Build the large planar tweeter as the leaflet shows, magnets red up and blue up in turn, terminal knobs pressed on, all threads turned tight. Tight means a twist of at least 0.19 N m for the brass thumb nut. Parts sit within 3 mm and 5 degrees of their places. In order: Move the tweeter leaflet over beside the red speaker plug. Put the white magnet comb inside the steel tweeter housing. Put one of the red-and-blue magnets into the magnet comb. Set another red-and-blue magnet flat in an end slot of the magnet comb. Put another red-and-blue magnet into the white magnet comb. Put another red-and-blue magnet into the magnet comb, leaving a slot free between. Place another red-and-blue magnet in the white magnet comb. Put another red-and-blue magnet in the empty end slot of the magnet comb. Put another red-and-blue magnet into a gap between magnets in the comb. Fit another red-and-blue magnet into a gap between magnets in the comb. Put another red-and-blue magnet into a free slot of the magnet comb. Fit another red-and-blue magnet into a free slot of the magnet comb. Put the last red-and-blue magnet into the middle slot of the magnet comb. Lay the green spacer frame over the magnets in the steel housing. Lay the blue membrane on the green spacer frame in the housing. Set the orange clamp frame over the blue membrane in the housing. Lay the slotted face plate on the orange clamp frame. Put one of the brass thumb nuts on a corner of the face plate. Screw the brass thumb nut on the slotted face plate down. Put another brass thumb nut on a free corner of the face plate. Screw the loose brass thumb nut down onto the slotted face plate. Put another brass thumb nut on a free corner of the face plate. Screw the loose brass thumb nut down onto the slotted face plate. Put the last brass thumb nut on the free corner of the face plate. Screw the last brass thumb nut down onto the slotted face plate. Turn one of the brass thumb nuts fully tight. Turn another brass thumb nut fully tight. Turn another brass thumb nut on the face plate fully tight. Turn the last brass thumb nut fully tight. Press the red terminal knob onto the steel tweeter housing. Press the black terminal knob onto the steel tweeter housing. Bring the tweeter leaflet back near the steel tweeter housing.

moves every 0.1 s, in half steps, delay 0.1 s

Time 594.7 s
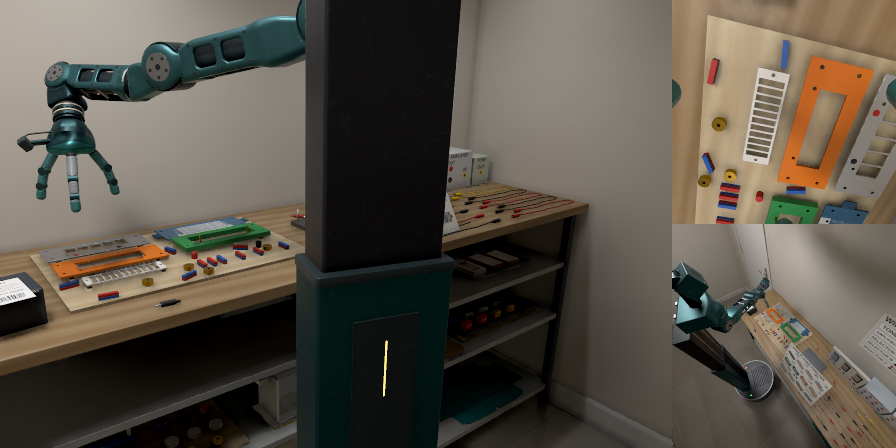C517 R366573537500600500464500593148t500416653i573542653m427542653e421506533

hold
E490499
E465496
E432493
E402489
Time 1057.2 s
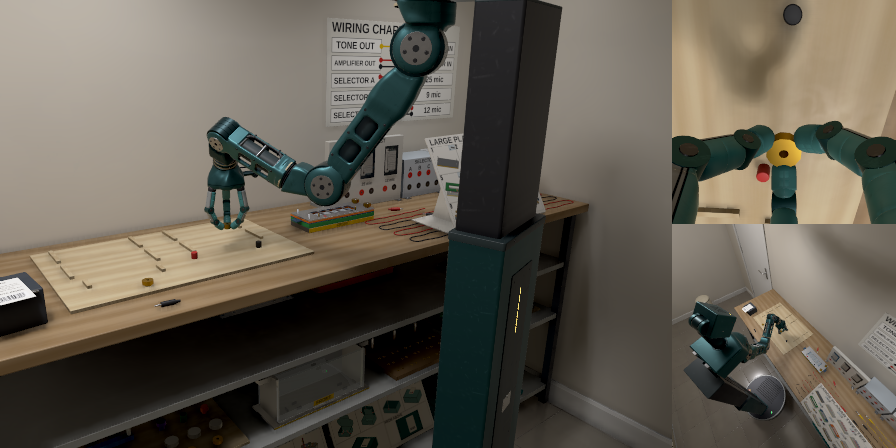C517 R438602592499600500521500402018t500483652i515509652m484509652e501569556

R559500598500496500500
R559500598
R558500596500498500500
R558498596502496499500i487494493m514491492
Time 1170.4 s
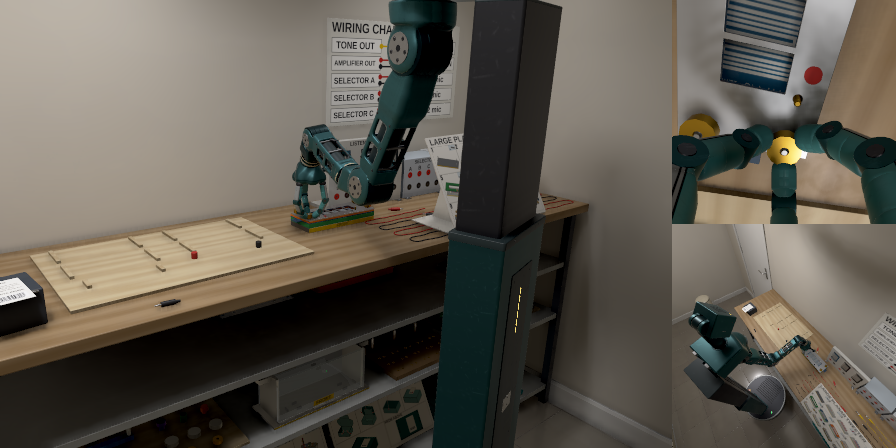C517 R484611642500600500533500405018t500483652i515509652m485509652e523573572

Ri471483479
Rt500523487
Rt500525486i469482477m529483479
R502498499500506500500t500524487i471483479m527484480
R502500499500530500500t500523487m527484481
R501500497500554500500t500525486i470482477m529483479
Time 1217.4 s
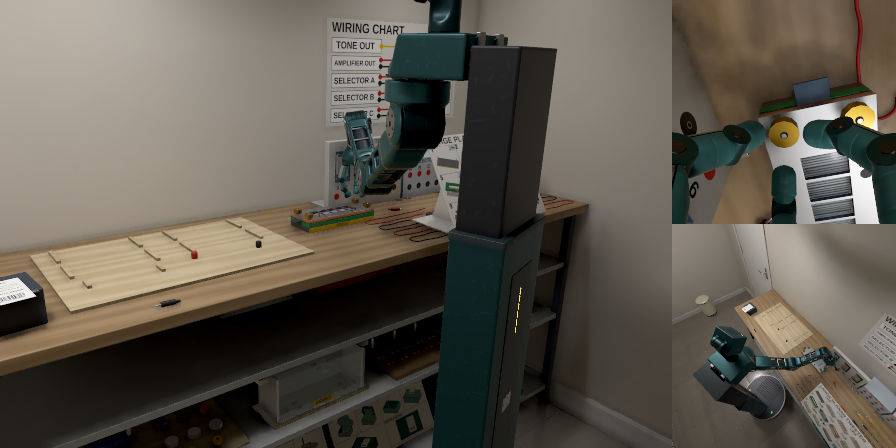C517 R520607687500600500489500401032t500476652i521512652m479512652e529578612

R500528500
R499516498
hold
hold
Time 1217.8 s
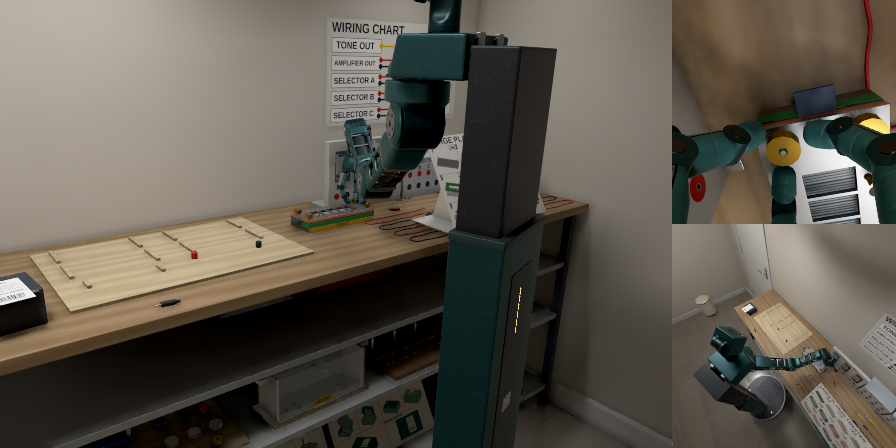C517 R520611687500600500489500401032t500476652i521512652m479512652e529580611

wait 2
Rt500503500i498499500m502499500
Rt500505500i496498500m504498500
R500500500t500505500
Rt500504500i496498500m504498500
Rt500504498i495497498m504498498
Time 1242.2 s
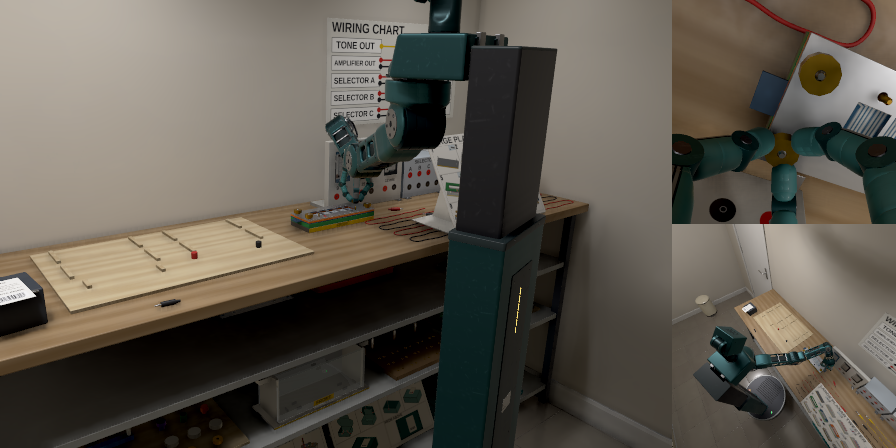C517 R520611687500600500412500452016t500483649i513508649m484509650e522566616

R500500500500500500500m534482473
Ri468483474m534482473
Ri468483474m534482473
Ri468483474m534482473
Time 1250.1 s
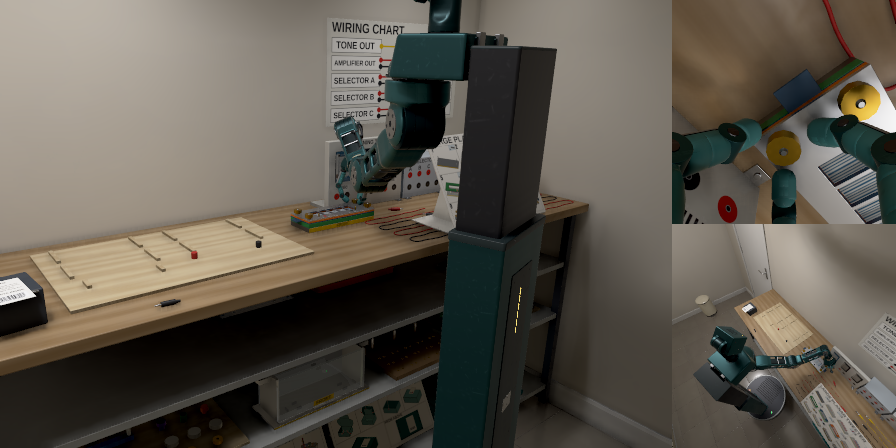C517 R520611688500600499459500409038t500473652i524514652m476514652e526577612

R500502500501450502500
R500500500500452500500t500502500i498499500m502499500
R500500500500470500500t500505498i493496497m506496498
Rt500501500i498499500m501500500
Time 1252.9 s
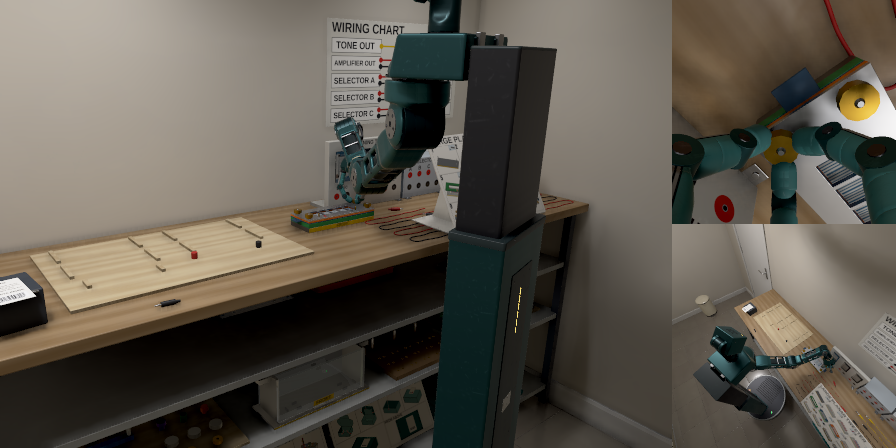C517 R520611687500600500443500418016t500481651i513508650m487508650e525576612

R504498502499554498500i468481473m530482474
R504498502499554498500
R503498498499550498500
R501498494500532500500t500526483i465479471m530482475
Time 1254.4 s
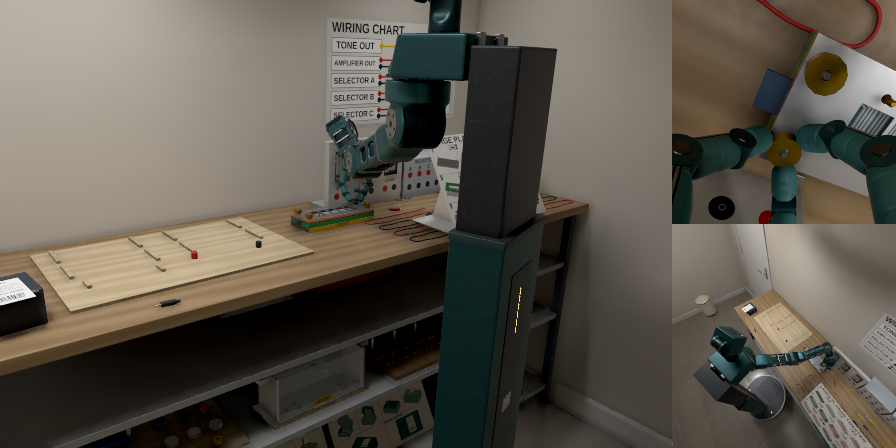C517 R520611687500600500414500449024t500480650i517510650m482511650e522567616

Rt500498500i501501500m499501500
Rt500499500
R500498500500496500500t500498501i503502501m499501501
R500498500500474500500t500497502i504502502m498501502
R500500500500450500500t500496502m497502502
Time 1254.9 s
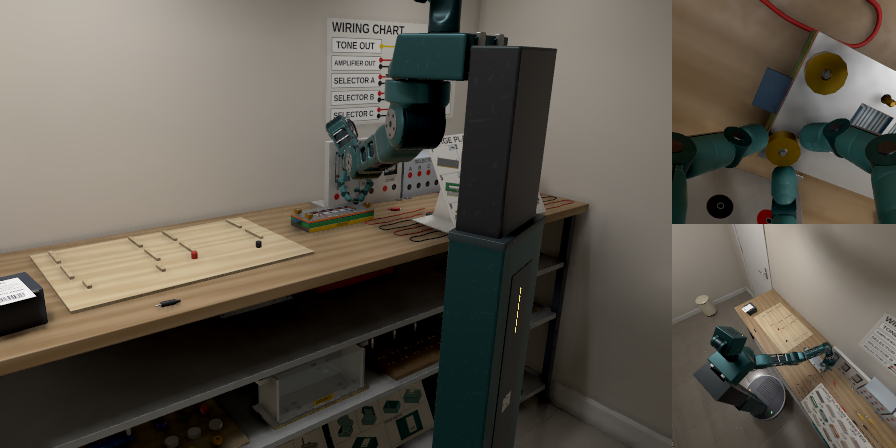C517 R520611687500600500419500442029t500477651i520512651m480512651e523569615

R500500500500438500500i502501501
R500500500500436500500t500498501i502501500
R502500499500438500500i501501500
R502500499500438500500
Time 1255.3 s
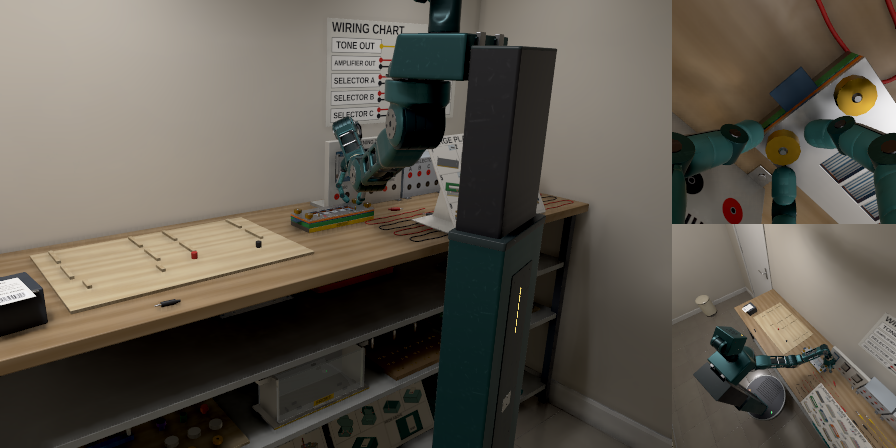C517 R520611687500600500454500411035t500474652i522513652m478513652e526577612

R500502500500436500500
R500502500501442502500
R503500501501464502500
hold
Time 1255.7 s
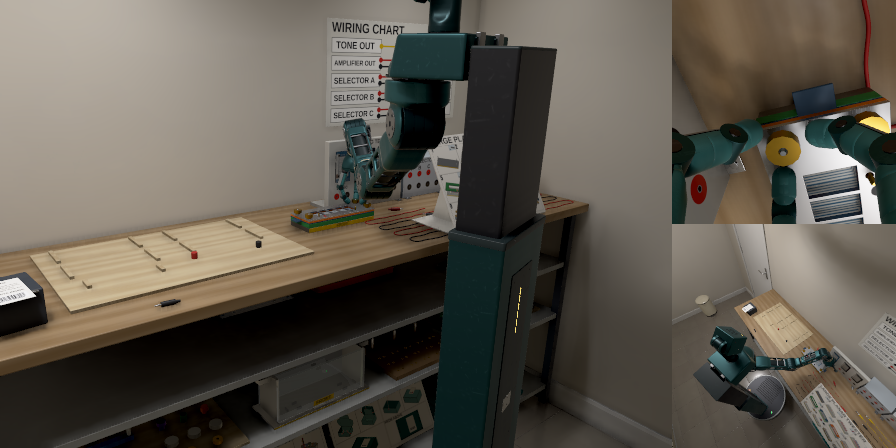C517 R520611688500600500492500400035t500474652i522513652m478513652e530580610

R500500500
hold
hold
hold
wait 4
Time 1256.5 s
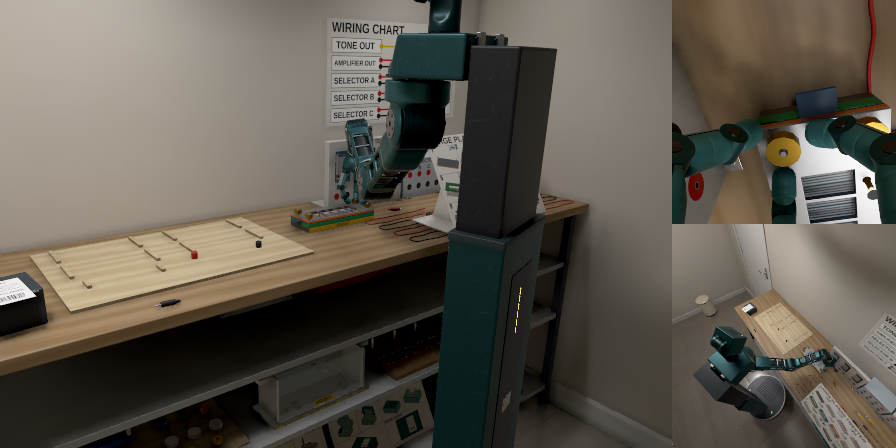C517 R520611688500600500492500400035t500474652i522513652m478513652e530580610

hold
hold
hold
hold
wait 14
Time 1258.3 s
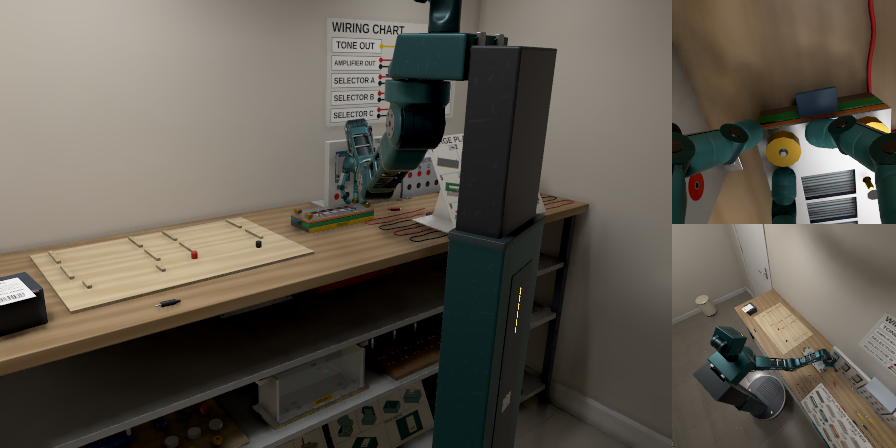C517 R520611688500600500492500400035t500474652i522513652m478513652e530580610

hold
hold
hold
hold
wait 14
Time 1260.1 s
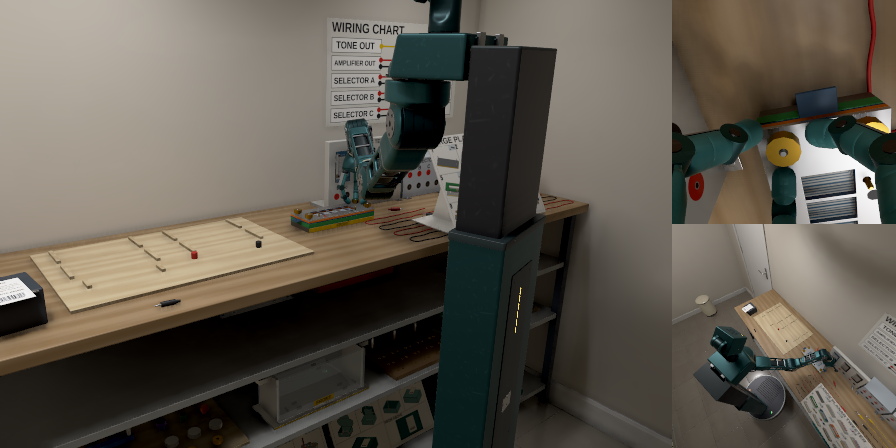C517 R520611688500600500492500400035t500474652i522513652m478513652e530580610

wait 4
R499502498t500503500i498499500m502499500
Rt500508500i494496500m507496500
Rt500511500i490494500m510494500
Rt500508497i490494496m510494496
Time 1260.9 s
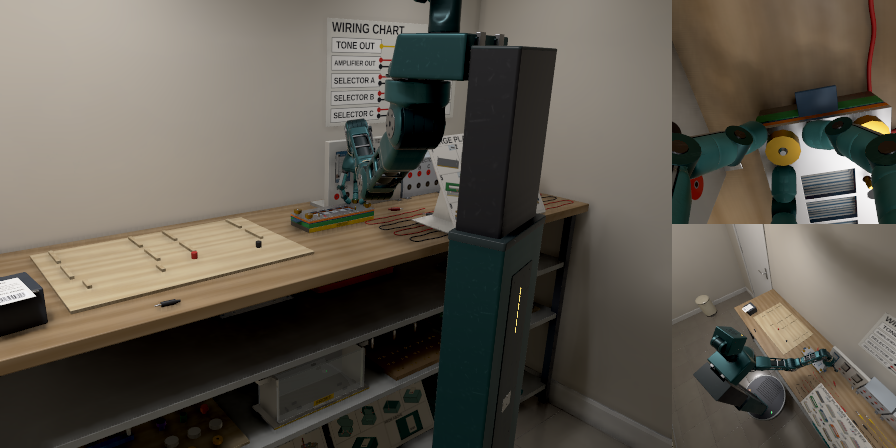C517 R520611687500600501492501400023t500480653i517510652m483510653e530580610

Rt500517490i479488486m521488485
Rt500528481i468482473m532481472
Rt500529480i467481471m534480470
Rt500528482i467481472m533481472
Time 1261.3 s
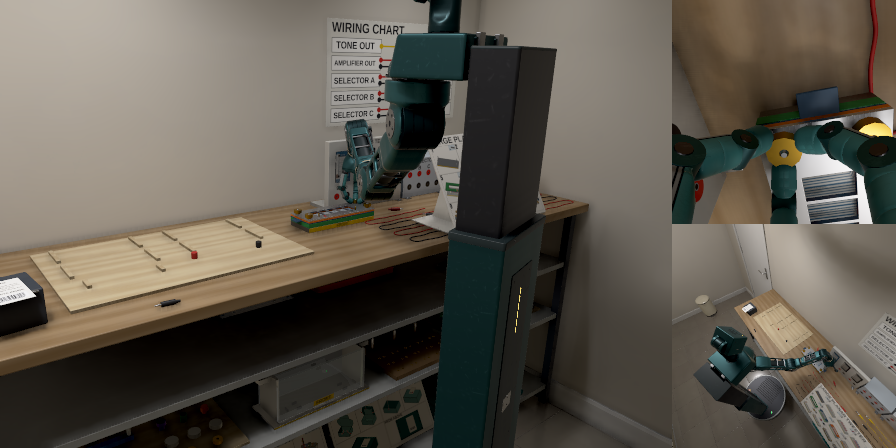C517 R520611688500600500492500400017t500483650i515508650m486508650e530580610

R501496497499502498500
R501498497500520500500
R501498497500540500500
R499498498500550500500
R497498499500552500500i469482474
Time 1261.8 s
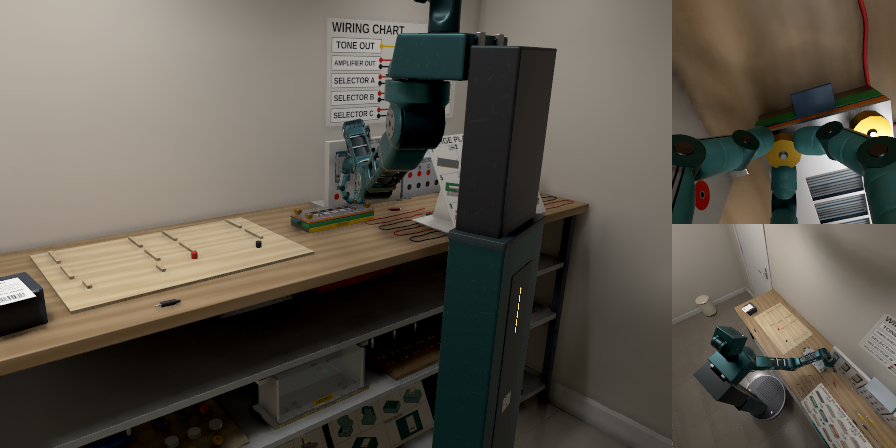C517 R521611687500600500473500404016t500483650i513508650m485509651e528579611

R497498499500554500500
R497498502500554500500m535480471
R499498503499552498500
R501498502499552498500i470483475m532481473
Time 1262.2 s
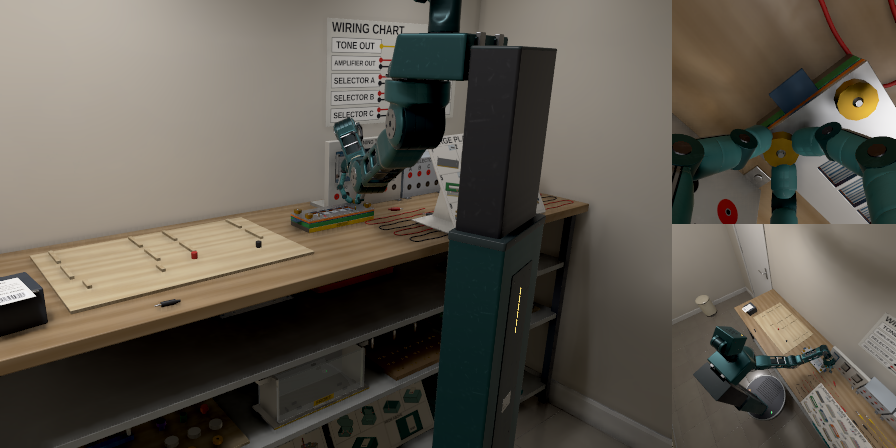C517 R520611687500600500439499421016t500481651i513508650m487508650e524574613

R504498502500554500500
R506498501502552499500m530482474
R503498498499532498500t500529482i468481474m530481474
Ri466480472m530481474
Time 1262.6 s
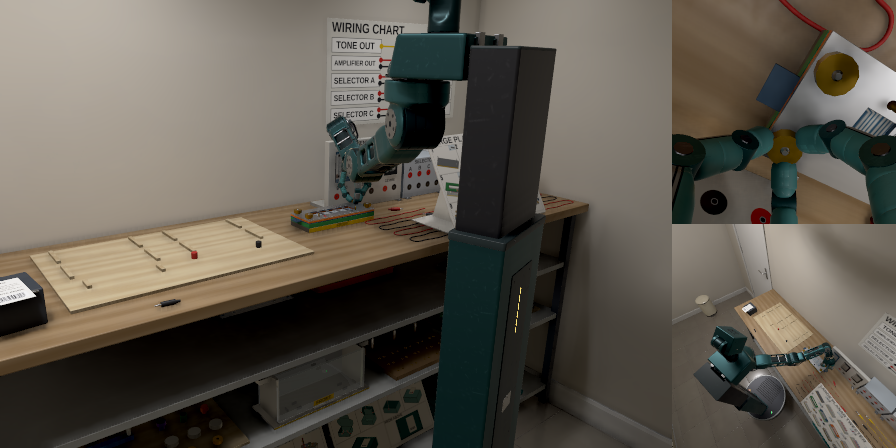C517 R520611688500600500417500444016t500484650i516509650m487507650e522568615

R503498493500504500500
R503500493500504500500
hold
hold
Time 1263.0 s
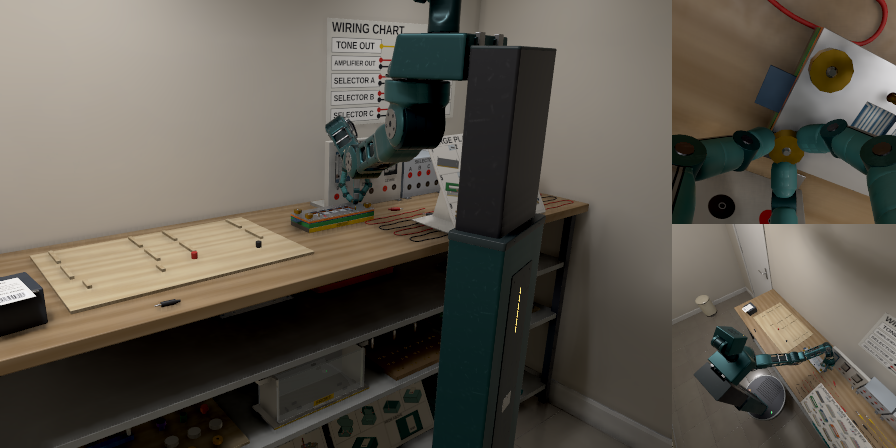C517 R520611688500600500415500448016t500484650i516509650m487507650e522567616

R501498497500500500500
hold
Rt500526484i465479472m530482475
hold
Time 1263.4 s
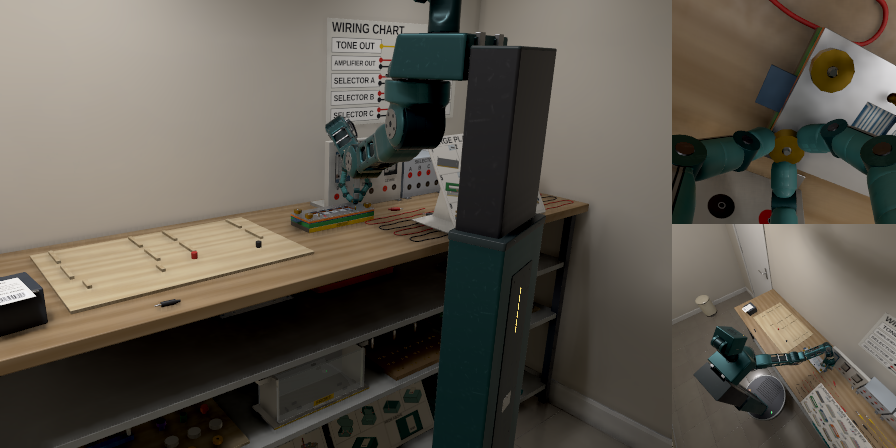C517 R520611688500600500415500447016t500484650i517510650m487507650e522567616

R499498498500500500500
hold
hold
hold
R499500498500500500500
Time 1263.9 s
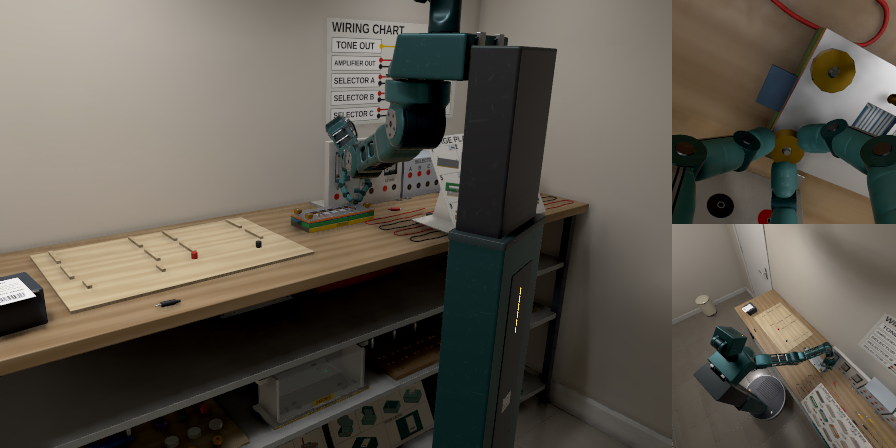C517 R520611688500600500416500446016t500484650i517510650m488507650e522567616

hold
Ri465479471m531484475
hold
Ri465479471m531484475
Rt500515492i479487487m519490488
Rt500501499i497498499m502499499
Rt500499500i501500500m499500500
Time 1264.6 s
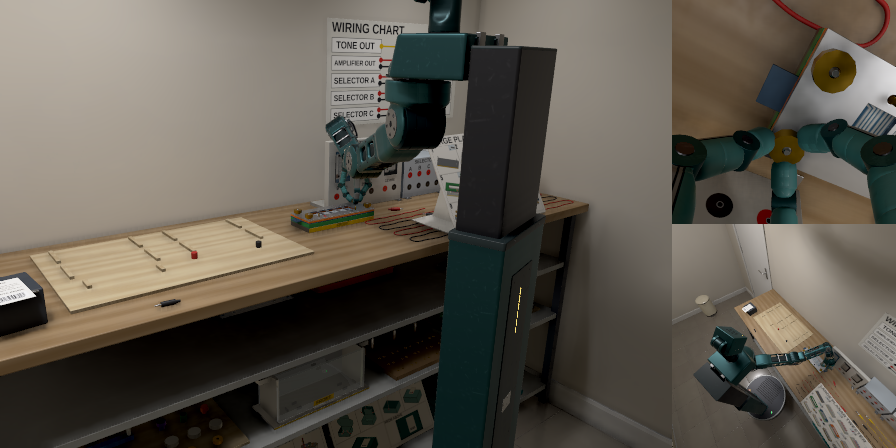C517 R520611688500600500416500445018t500483650i517510651m487507650e522567616

Rt500499500m499501500
Rt500499500i501500500m499501500
Rt500499500i501501500m499501500
Rm499501500
Rt500499499
Rt500500499
Rt500500499
hold
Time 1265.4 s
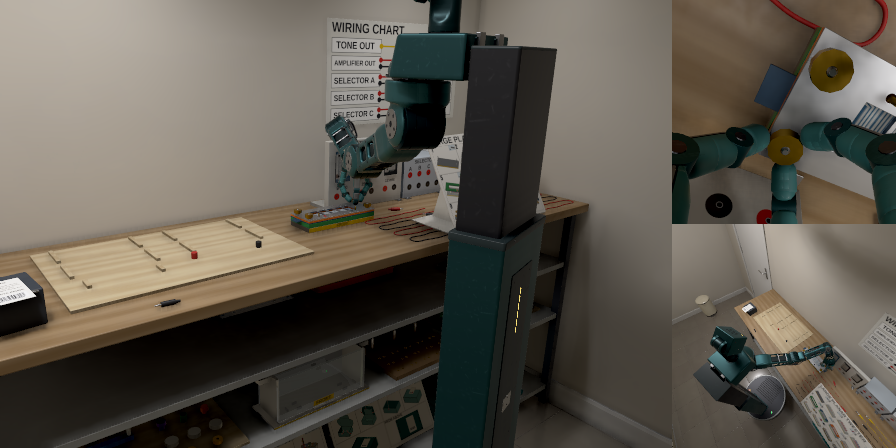C517 R520611688500600500416500446024t500479650i520511651m484509650e522567616

Ri501501500
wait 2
R506476494500498500500t500496502i502501501m494503502
R510458486500488500500
R518464476500462500500m497502501
R524482467498438501500t500503499i495497498m506497498
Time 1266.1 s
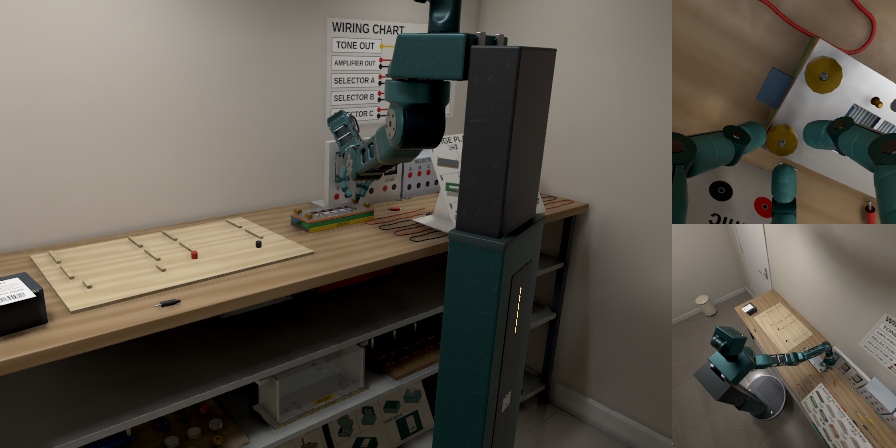C517 R522605685500600500424500435031t500476652i521512652m480512652e524572614

R527492462498424501500t500499501i501501501m499500501
R529496461500420500500t500504499i495497498m505497498
R525500466500430500500t500498501i502501501m496502501
R519500475500448500500
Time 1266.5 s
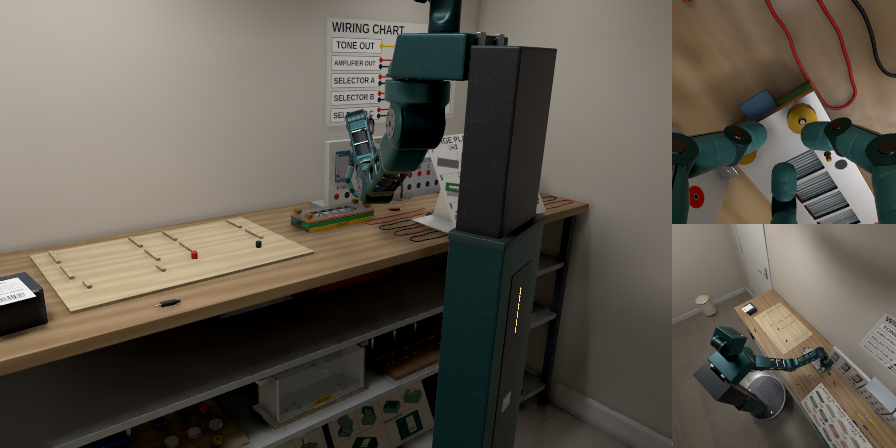C517 R527604677500600500470500405025t500478652i518511651m483510651e531585607

R513500487500470500500
Ri501501501m498501501
hold
hold
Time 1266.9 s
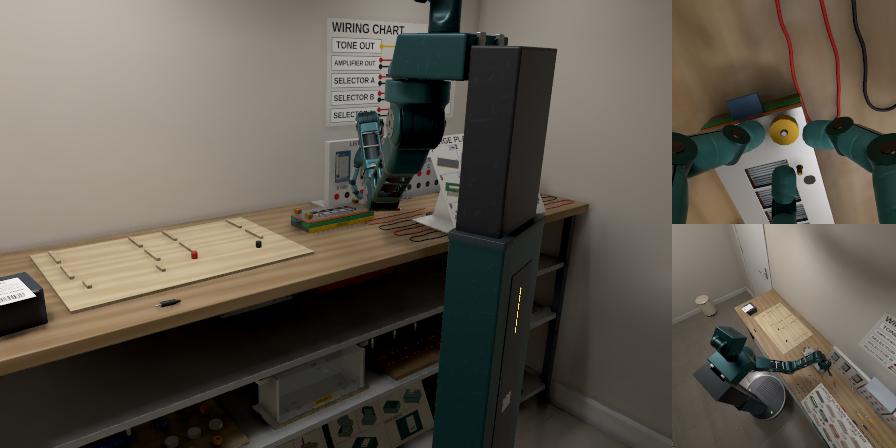C517 R529604676500600500483500401032t500476652i521512652m479512652e534587606

R499512498
R501526497
R500532500
R500526500
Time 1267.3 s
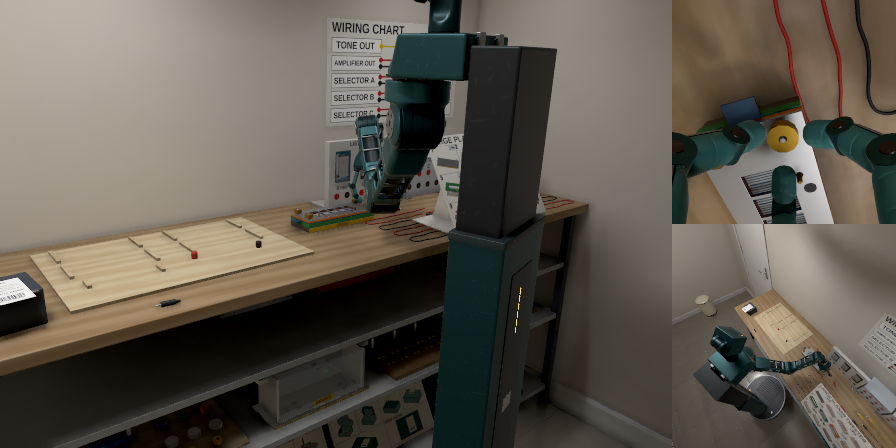C517 R529609675500600500482500402032t500476652i521512652m479512653e534589604

R500516500
hold
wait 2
R500502500t500499500i501501500m499500500
hold
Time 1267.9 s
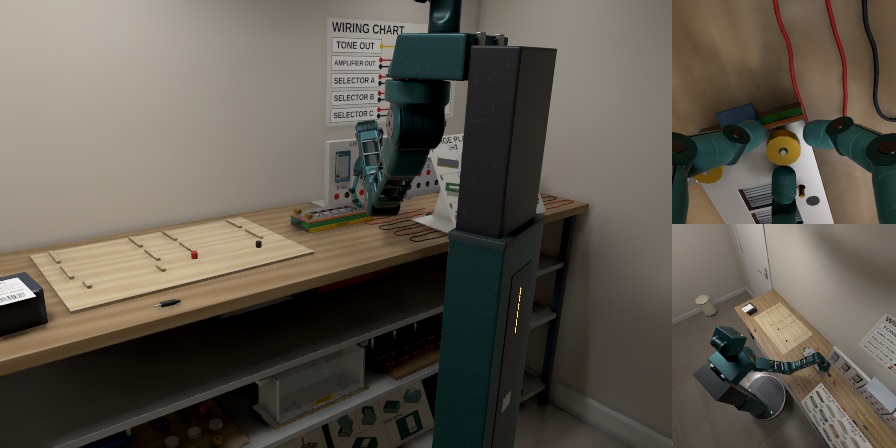C517 R529611675500600500482500402032t500476652i521512652m479512653e534590603

hold
Rt500503500i498499500m502499500
Rt500508500i492496500m507496500
R500500500499500498500t500503499i496498498m504497498
Rt500513494i483490491m518490491
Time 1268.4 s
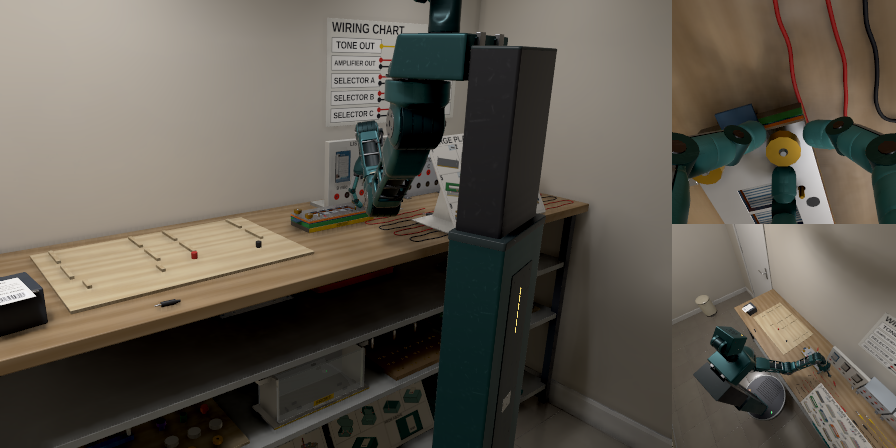C517 R529611675500600500482500402025t500480652i519511653m482510653e534590604

Rm515492492
Rm514492493
R500498500501504502500t500511495i486492493
R500500500501522502500m515491492
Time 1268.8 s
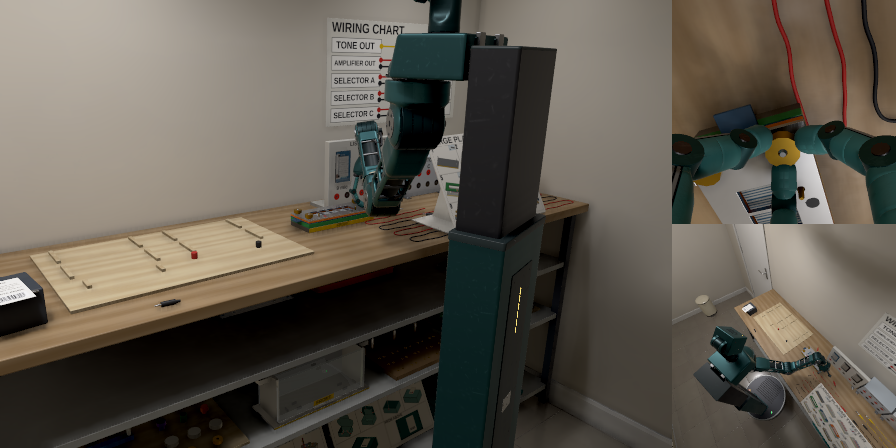C517 R529611675500600500482500402019t500482651i515509650m485509651e534590603

R500500500500542500500t500512495i485491492m516491491
R498500501499552498500t500513494i484491491m517490490
R501500502499554498500t500515493m517490489
R501500502500554500500t500516492i483490490m518489489
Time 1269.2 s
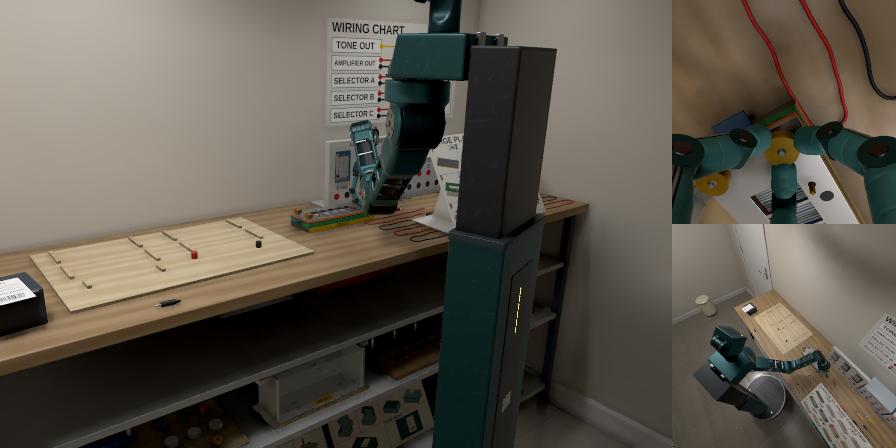C517 R529611675500600500453500412018t500481651i514508650m486508650e531587605

R501500502500556500500i482490489m519489488
R503500501499556498500t500518491i481489489m519488488
R503500501499556498500i480488488m520488487
R502500499500556500500t500518491i478487486m521487486
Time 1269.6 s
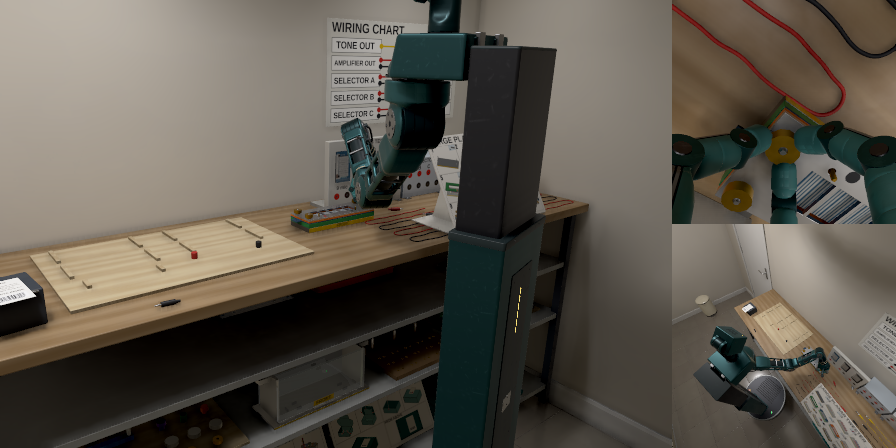C517 R529611676500600500425500434018t500482651i515509651m486508650e528584607

R501500497500554500500t500518490i476486484m522486485
R499500498499554498500i476486483m525485482
R498502501499552498500t500518490m528483480
R498500504500532500500i476486483m529483479
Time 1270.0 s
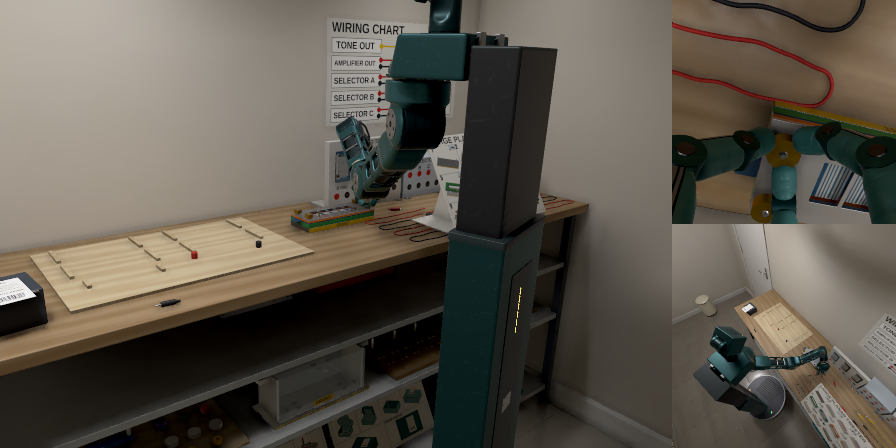C517 R529611675500600499404500473017t500484650i514508650m484509651e526577612

R499500503500512500500t500519489i475486482m530482478
Rt500521488i474485481
hold
Rt500517491i479488486m524486484
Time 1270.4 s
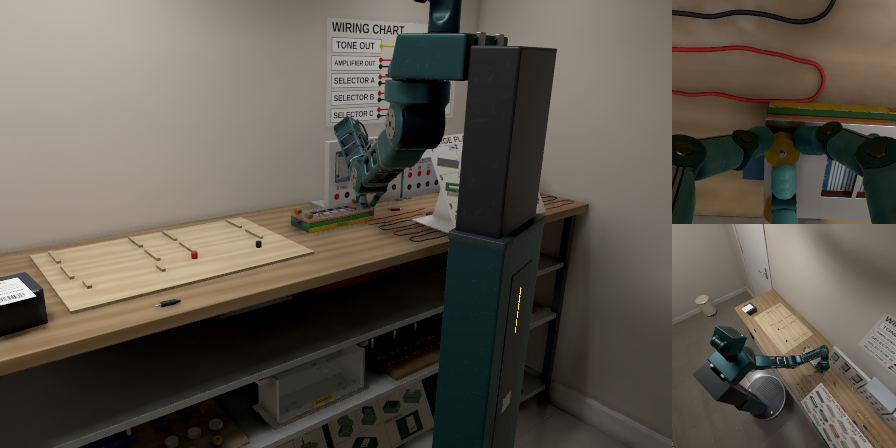C517 R529611675500600500402500483017t500483651i514508650m485509651e526576612

Rt500506497i492496496m509495496
Rt500499500i501500500m499500500
Rt500499500m499501500
Rt500499500i501501500m498501500
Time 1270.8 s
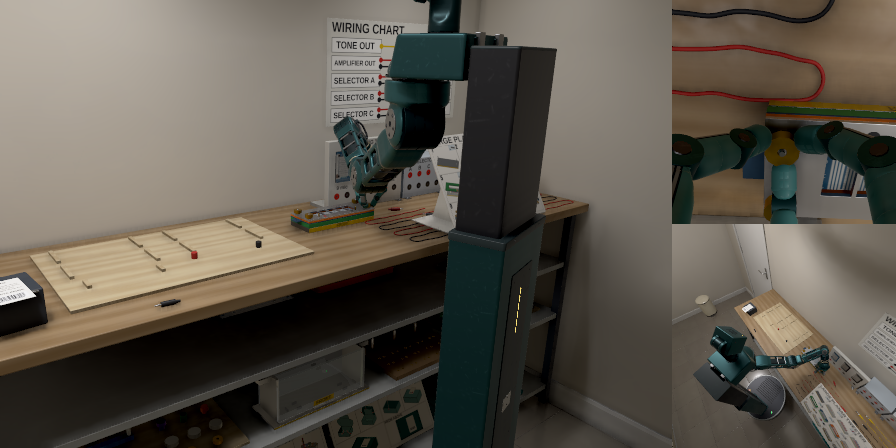C517 R529611675500600500401500483021t500481651i516509651m483510651e526576612

Rt500498500i501501500m498501500
Rt500498500
hold
Ri501500499
hold
